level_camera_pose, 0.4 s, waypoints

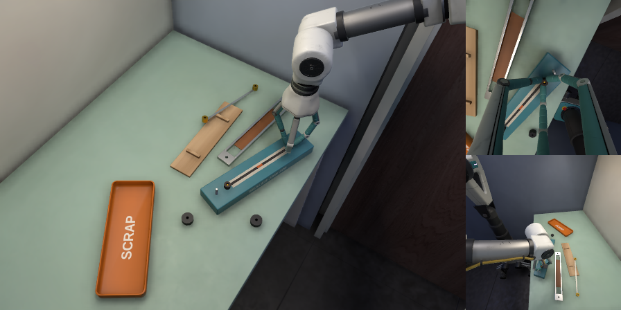R 185 839 631, 1 100 0, 72 0 -69, 10, tips 0 -9 198, 11 7 198, -11 5 198. Base. Camera 881, 4 82 58, 100 -5 0
R546710408501600500572500431010t500500500i500500500m500500500 B500500500

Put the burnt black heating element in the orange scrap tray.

R545707409500600500575500434000t500513495i483490494m517491493
